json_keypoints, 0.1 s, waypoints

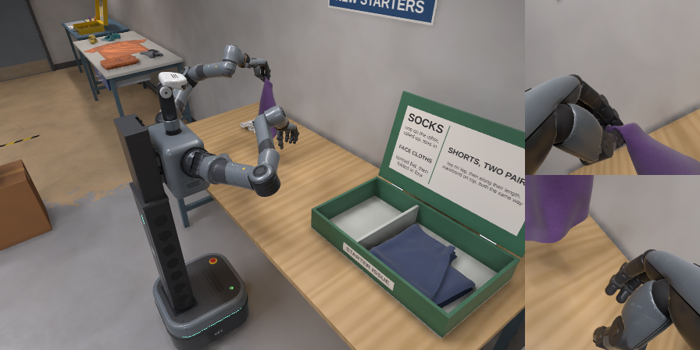R 503 -152 251, 1 7 -100, 91 42 4, 43, tips 17 17 124, 26 76 125, 6 77 125, -15 77 121. L 564 100 468, 32 2 -95, -94 -15 -32, 0, tips 18 -42 122, 25 -60 125, 6 -57 123, -13 -52 121. Base. Camera -310 -1376 1076, 40 72 -56, 85 -52 -6
{"right": {"points": [501.7, -160.1, 370.7, 474.3, -165.4, 249.8, 531.5, -138.7, 252.1], "thumb": [16.6, 16.8, 123.7], "index": [26.2, 76.3, 124.7], "middle": [5.6, 76.7, 124.5], "ring": [-15.2, 76.7, 121.3]}, "left": {"points": [525.3, 97.4, 582.1, 554.4, 98.6, 465.3, 573.1, 101.6, 471.7], "thumb": [17.9, -41.9, 121.5], "index": [24.6, -59.6, 125.3], "middle": [5.6, -56.9, 123.2], "ring": [-13.0, -52.1, 121.2]}, "base": [0.0, 0.0, 0.000]}

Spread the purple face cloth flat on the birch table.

{"right": {"points": [496.4, -170.2, 366.7, 470.9, -162.1, 245.1, 530.6, -133.6, 252.7], "thumb": [16.6, 14.8, 123.7], "index": [26.1, 77.6, 124.7], "middle": [5.6, 76.8, 124.5], "ring": [-15.3, 78.8, 121.3]}, "left": {"points": [533.7, 95.3, 578.9, 557.3, 96.8, 460.9, 575.0, 104.5, 466.2], "thumb": [22.2, -75.0, 101.7], "index": [22.6, -33.9, 113.4], "middle": [5.6, -46.8, 118.4], "ring": [-13.2, -52.9, 121.3]}}
